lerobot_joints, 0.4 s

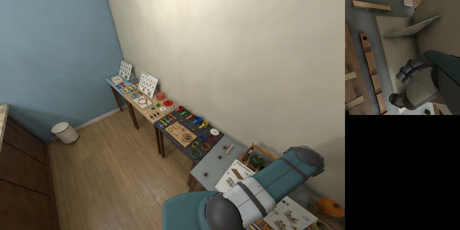R joints 69 71 65 65 130, 271 -514 172, 46 9 -88, -82 43 -38, 32, tips 15 23 124, 24 70 125, 6 70 125. Torso joints 936. Base. Camera 23 166 1033, 73 -6 -68, -8 -100 0
{"j1.pos": 69.4, "j2.pos": 71.4, "j3.pos": 64.6, "j4.pos": 64.7, "j5.pos": 129.6, "grip.pos": 33, "thumb_x.pos": 14.9, "thumb_y.pos": 23.2, "thumb_z.pos": 124.2, "index_x.pos": 23.7, "index_y.pos": 70.2, "index_z.pos": 125.4, "middle_x.pos": 6.2, "middle_y.pos": 70.4, "middle_z.pos": 124.7, "t1.pos": 935.8, "forward.pos": 0.0, "left.pos": 0.0, "turn_left.pos": 0.0}

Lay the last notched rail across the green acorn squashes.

{"j1.pos": 67.1, "j2.pos": 76.6, "j3.pos": 60.0, "j4.pos": 67.3, "j5.pos": 149.2, "grip.pos": 33, "thumb_x.pos": 14.9, "thumb_y.pos": 22.3, "thumb_z.pos": 124.2, "index_x.pos": 23.7, "index_y.pos": 70.9, "index_z.pos": 125.4, "middle_x.pos": 6.3, "middle_y.pos": 70.3, "middle_z.pos": 124.7, "t1.pos": 935.8, "forward.pos": 0.1, "left.pos": 0.0, "turn_left.pos": 0.0}
